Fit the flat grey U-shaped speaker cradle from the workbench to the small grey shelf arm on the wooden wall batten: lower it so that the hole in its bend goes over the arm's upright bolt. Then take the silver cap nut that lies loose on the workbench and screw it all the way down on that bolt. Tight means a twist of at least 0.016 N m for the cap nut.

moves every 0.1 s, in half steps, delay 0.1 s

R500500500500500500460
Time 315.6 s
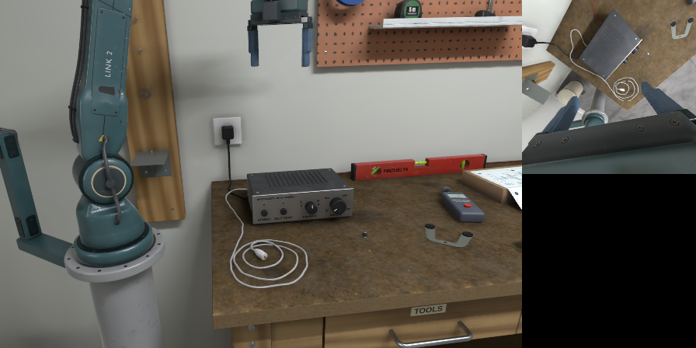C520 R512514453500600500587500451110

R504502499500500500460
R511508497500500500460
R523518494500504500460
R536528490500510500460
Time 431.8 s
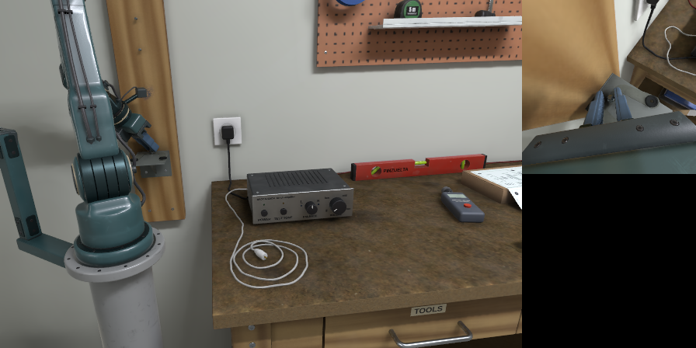C520 R424571500536577553583500444019

R497500501500436500500
R496500501500440500500
R496500501500446500500
R496498501500448500500
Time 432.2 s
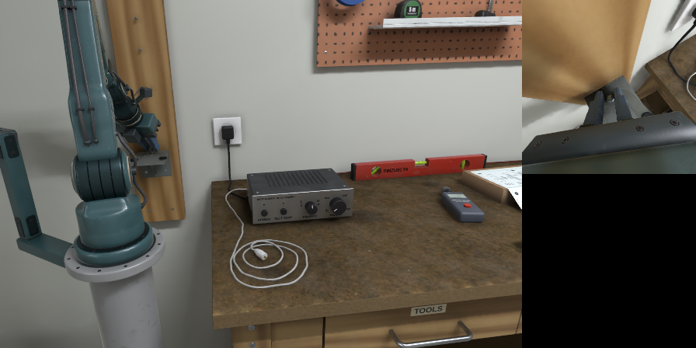C520 R423571500511577563599500484019

R498500499500450500500
R498500499500450500500
R496500501500452500500
R496500501500448500500
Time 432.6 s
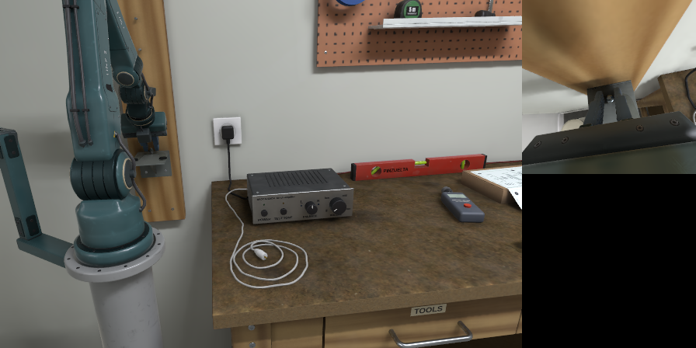C520 R422571500488577563598500518019

R496500499500444500500
R496498499500440500500
R494500498500434500500
R495500496500432500500
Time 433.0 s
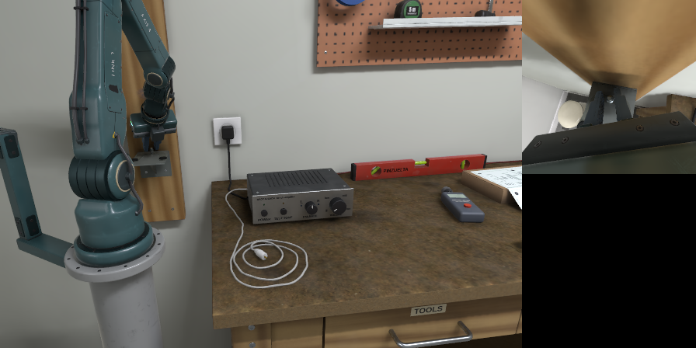C520 R422571500465577554584500555019

R497500497500442500500
R499500497500458500500
R499500497500478500500
hold
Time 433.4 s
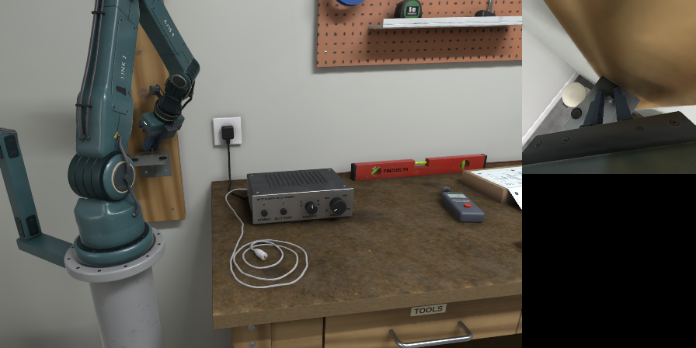C520 R421571499448577537558500581019

R500500500
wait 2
R500500500500500500489
R500500500500502500500
R500500500500514500500
R501500503500528500500
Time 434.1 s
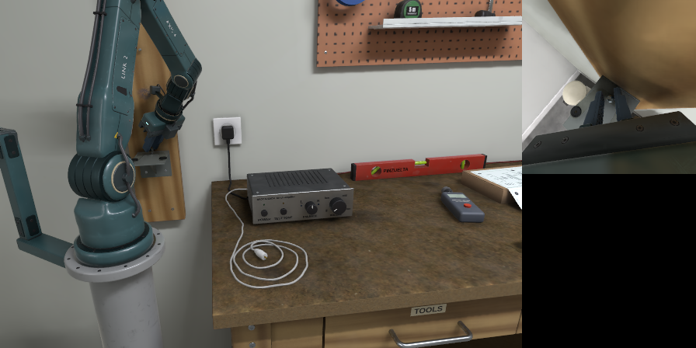C520 R421571499448577537558500582019

R501500503500548500500
R503500503500562500500
R503500503500568500497
R503500503499564502500
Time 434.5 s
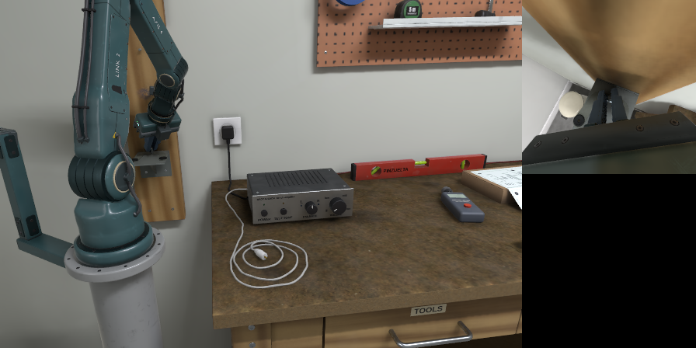C520 R422571500461577551579500561010

R503500503499558502500
R503502503499552502500
R504502501500550500500
R504502501499548502500
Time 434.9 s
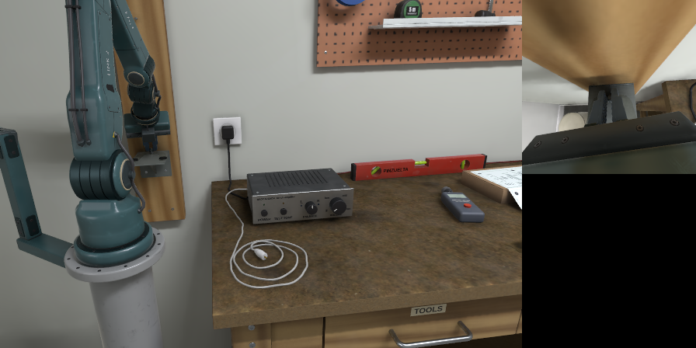C520 R422571500485577563597500523010

R504502501497548501500
R504502501497550501500
R504502501500552500500
R504502501502556501500
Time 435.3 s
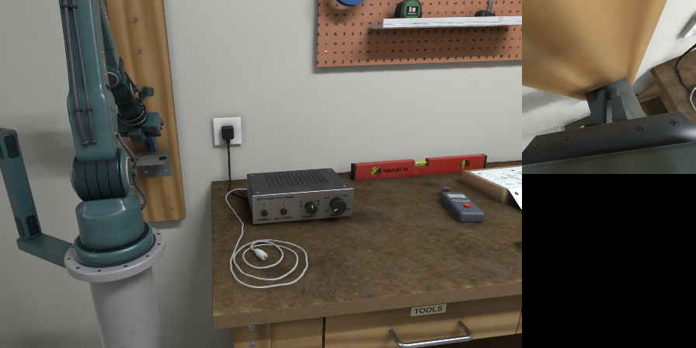C520 R423571500507577563599500489010

R504502499502562501500
R504502499499564502500
R504502499499554502500
R502502501499540502500
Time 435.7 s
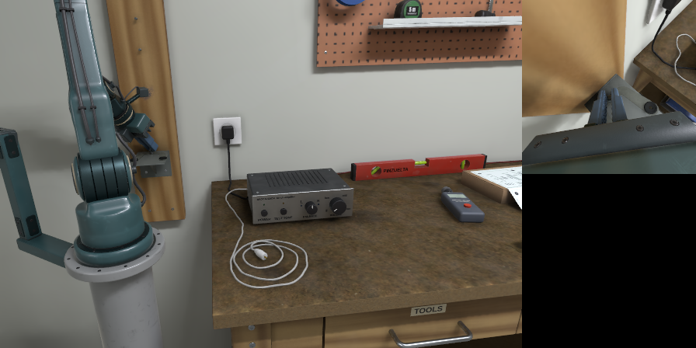C520 R424571500533577555586499449010

R502502501502522501500
hold
hold
hold
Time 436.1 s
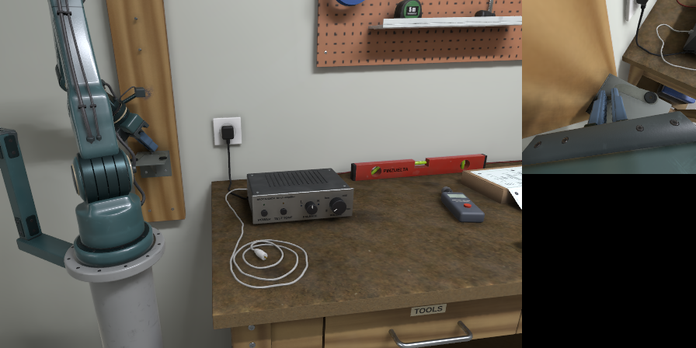C520 R424571500543576548575500434010

R499502502499498502509
R499502502499496502500
R499502502500486500500
R499502502500474500500
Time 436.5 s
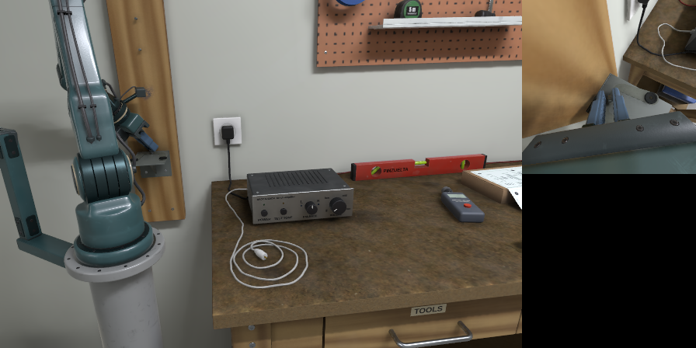C520 R424571500541577549576500435019

R499500502500456500500
R497498501500442500500
R496500501500436500500
R496500501500438500500
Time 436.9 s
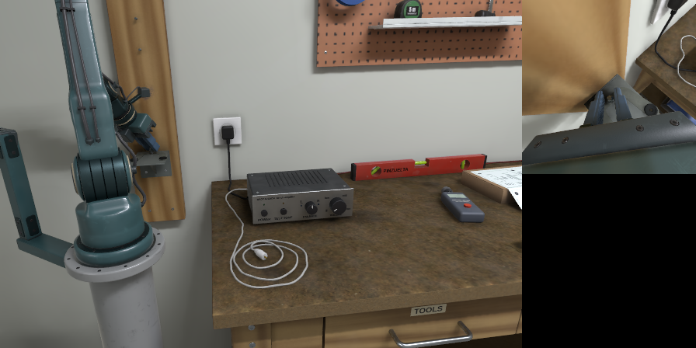C520 R423571500524577560593500463019

R496500501500444500500
R496498501500448500500
R498500499500450500500
R498500499500452500500
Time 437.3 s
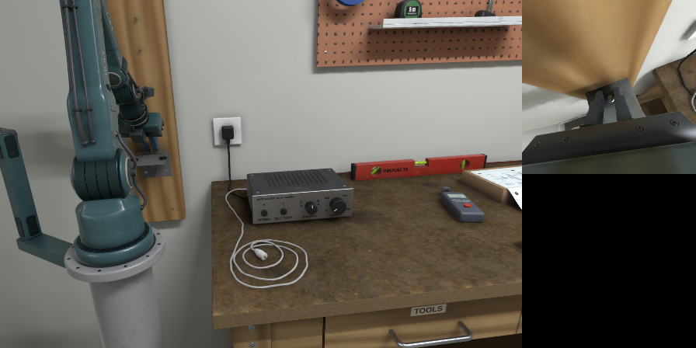C520 R423571500499577564600500502019

R496500499500452500500
R496500501500450500500
R496500499500444500500
R496500499500440500500
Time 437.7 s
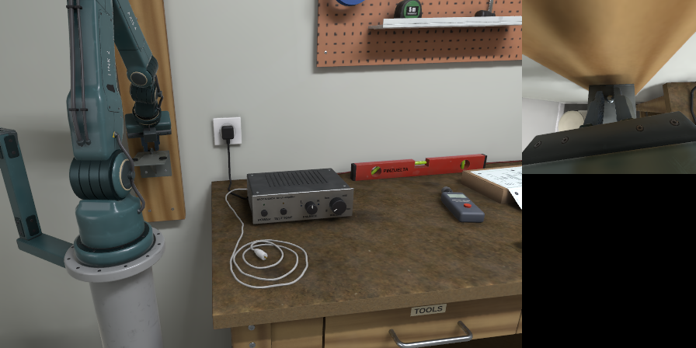C520 R422571500477577560594500535019

R495500496502434501500
R495500496502430501500
R497500497500442500500
R499500497500458500500
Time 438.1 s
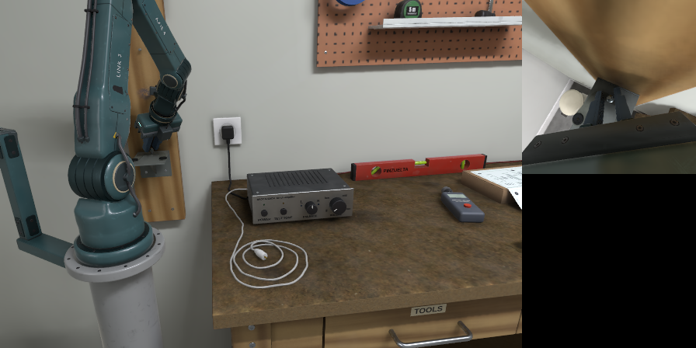C520 R421571500453577544568500573019

R498500499500478500500
R500500500
hold
hold
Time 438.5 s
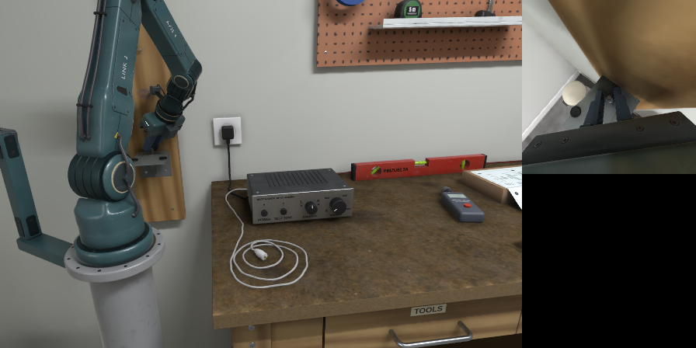C520 R421571499447577537557500582019

R500500500500500500489
R500500500500504500500
R502500501499514502500
R502498501499528502500
R501498503500546500500
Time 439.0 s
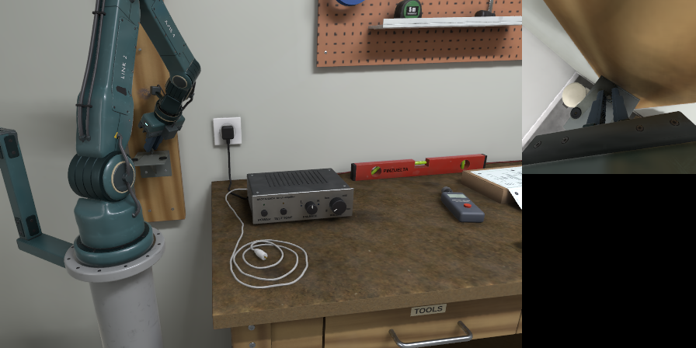C520 R421571499449576540563501578010

R503500505500562500500
R503500503500566500500
R503500503500562500500
R503500503498558499500
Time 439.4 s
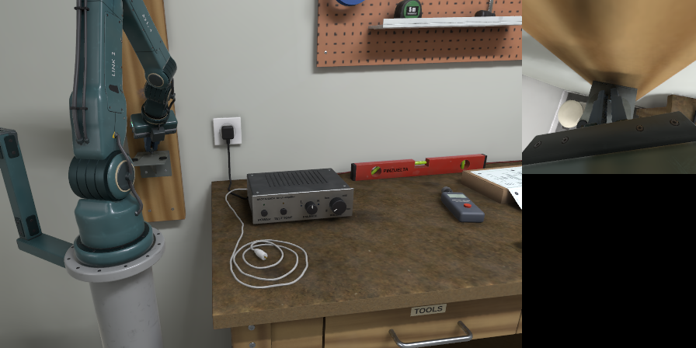C520 R422571500470576557589500546009

R503500503497554501500
R503500503499550502500
R501500503500548500500
R504500501500548500500
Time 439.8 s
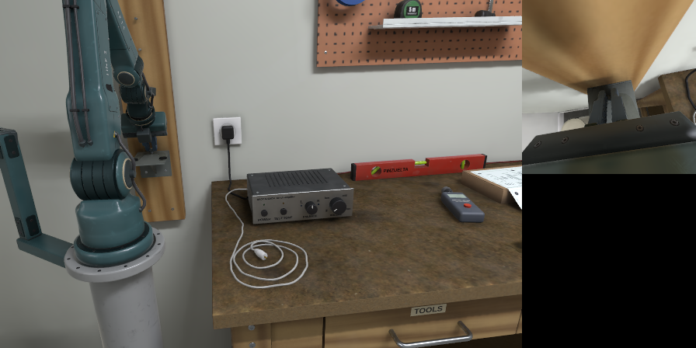C520 R423571500493577564599500511009

R504500501499548502500
R504500501499552502500
R504500501500558500500
R504500499502562501500
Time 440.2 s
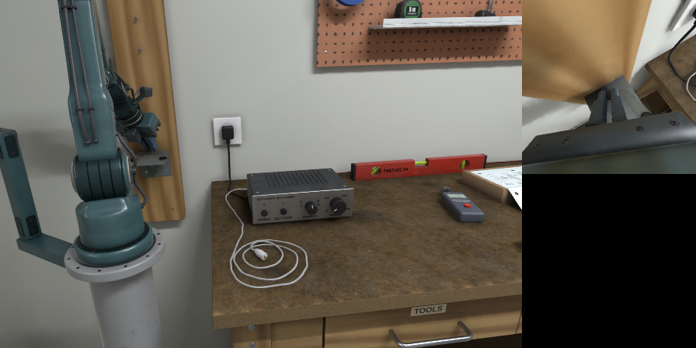C520 R423571500517577562597500475009

R504500499502562501500
R502500501500554500500
R502500501499540502500
R502500501501522503500
